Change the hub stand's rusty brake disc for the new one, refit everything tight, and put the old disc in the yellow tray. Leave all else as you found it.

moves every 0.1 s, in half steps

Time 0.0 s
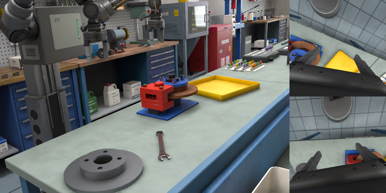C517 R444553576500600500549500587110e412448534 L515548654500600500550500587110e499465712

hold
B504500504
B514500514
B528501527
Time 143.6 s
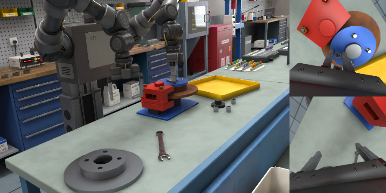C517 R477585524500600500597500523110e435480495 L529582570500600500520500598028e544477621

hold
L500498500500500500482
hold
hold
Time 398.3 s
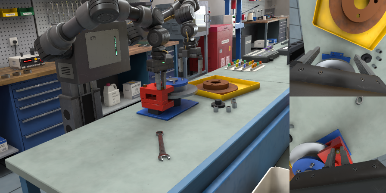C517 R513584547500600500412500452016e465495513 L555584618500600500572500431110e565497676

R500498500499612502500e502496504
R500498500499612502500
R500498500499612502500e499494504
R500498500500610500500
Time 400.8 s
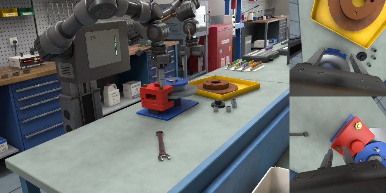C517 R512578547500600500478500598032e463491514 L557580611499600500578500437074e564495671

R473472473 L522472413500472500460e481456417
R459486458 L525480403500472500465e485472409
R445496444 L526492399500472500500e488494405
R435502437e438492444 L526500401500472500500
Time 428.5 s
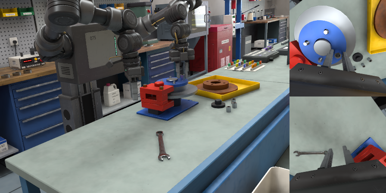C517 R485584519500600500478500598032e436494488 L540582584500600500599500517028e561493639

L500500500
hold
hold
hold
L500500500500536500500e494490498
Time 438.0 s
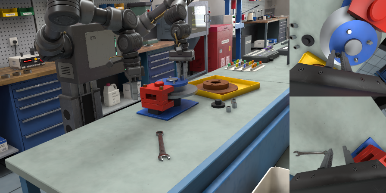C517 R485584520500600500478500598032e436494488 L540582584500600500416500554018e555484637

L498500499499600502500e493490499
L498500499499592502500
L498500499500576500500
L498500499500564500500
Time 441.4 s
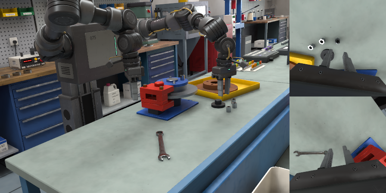C517 R485584519500600500478500598032e436494488 L583599554499600500424499436034e552515606

L521534486501468498500
L509532492501486498500
L502522497
L500512500498498499500
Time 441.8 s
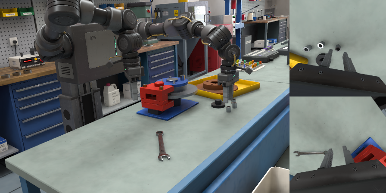C517 R485584519500600500478500598032e436494488 L586605551500600500434500425034e549523600

L500506500
L502504501
hold
hold
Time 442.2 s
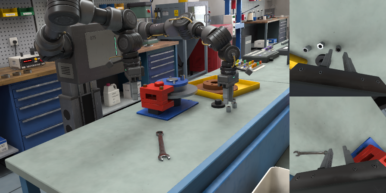C517 R485584520500600500478500598032e436494488 L586606552500600500435500424034e549523601

hold
hold
L501506498
L501516496
L501524496
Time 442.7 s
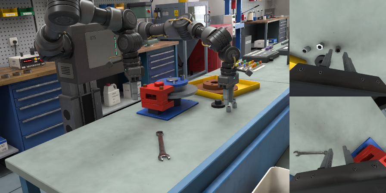C517 R485584520500600500478500598032e436494488 L586608551500600500435500424034e549525600

L502528497
L501526498
L500520500
hold
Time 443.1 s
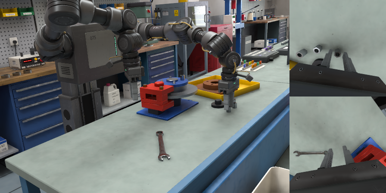C517 R485584519500600500478500598032e436494488 L587613551500600500435500424034e548529599

hold
L500500500
L500500500500502500476
hold
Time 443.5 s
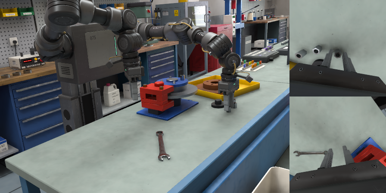C517 R485584519500600500478500598032e436494488 L586614551500600500434500425024e548529599

L500498500500500500500
hold
hold
hold
L497486500
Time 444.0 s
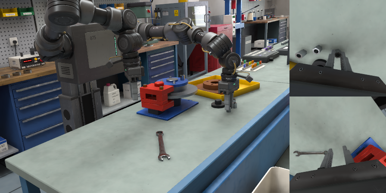C517 R485584519500600500478500598032e436494488 L586614551500600500434500425018e548529599

L496468502500496500500
L484452508500486500500
L468442515502474501500
L452432523500460500500e532432556
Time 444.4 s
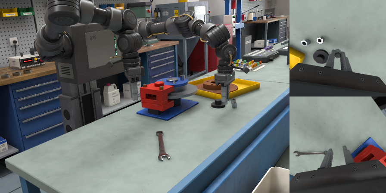C517 R485584519500600500478500598032e436494488 L582603553500600500446500416018e551521604

L438426528500450500500e529418566
L431424533499446502500e518418558
L429424533500444503500e505418549
L430428531502444501500e495424542
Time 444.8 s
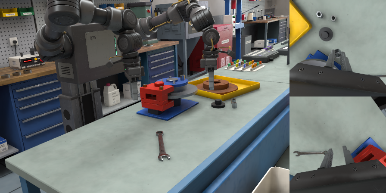C517 R485584520500600500478500598032e436494488 L567586559501600499483499401018e556504617

L430428531502444501500e490428538
L427432535500442503500e486432537
L422438535500440503500e486438537
L415454540500442503500e487450533
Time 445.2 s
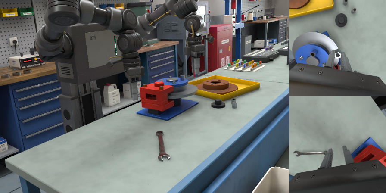C517 R485584520500600500478500598032e436494488 L551573566501600499526499403018e553489626

L410470541503442502500e488458529
L404482542503442502500e493474522
L403490543500442503500e498486516
L406494543500444503500e498490509
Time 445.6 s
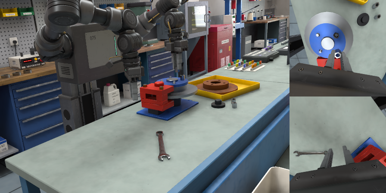C517 R485584519500600500478500598032e436494488 L531569575501600499564499423018e552483631

L410494541500446503500e493490499
L426498533503456502500e491492495
L446504524503468502500
L466514514502482501500
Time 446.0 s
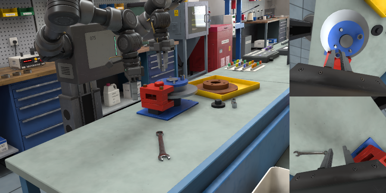C517 R485584520500600500478500598032e436494488 L517569581501600500583499445018e550481631

L485522506500492503500
L496522502
L499516502
L497510500
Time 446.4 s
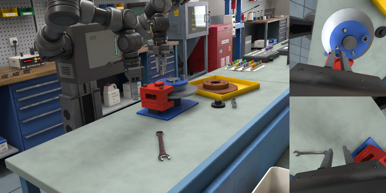C517 R485584520500600500478500598032e436494488 L516573582499600500584501446018e551483629

L498508499
L500506500
hold
L500502500
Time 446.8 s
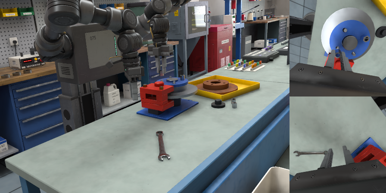C517 R485584519500600500478500598032e436494488 L516574582499600500584501446018e552484629

hold
hold
hold
L500508500
L502516501
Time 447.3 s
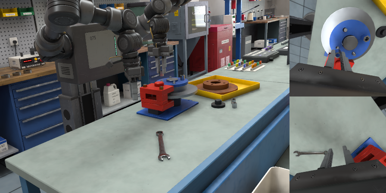C517 R485584519500600500478500598032e436494488 L515575582499600500584501446018e552485628

L502520501
L500520500
L499518502
L499514502
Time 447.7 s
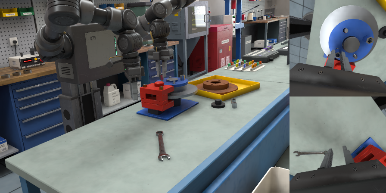C517 R485584519500600500478500598032e436494488 L516579582499600500584501446018e553488626

L499508502
hold
L500500500
hold
L500500500500504500500
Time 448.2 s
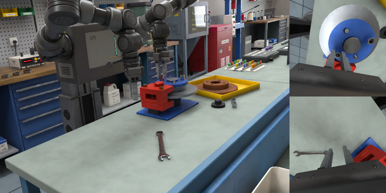C517 R485584520500600500478500598032e436494488 L515580582499600500584500446018e553489626

L500500500500518500500
L500500500500538500500
L500500500500570500500e496492499
L500500500498596499500
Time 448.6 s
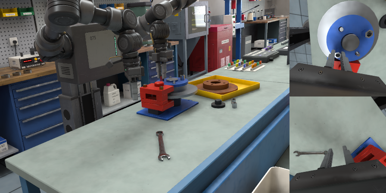C517 R485584520500600500478500598032e436494488 L515580582499600500564501423018e553488626

L500500500498606499500
L498500499500610500500
L498500499498612499500e494494498
L498500499498610499500
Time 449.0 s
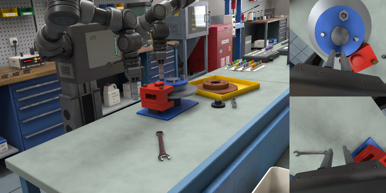C517 R485584520500600500478500598032e436494488 L515580582500600500489500401018e552487626

L498500499500610500500
L498500499500612500500e498496499
L498500499500612500500
L498500499500610500500
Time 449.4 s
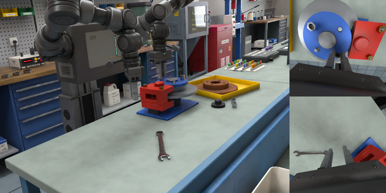C517 R485584520500600500478500598032e436494488 L515580582500600500419500441018e552487625

L497500500499610502500e496496502
L497500500499610502500
L497500500500610500500
L497500500500612500500
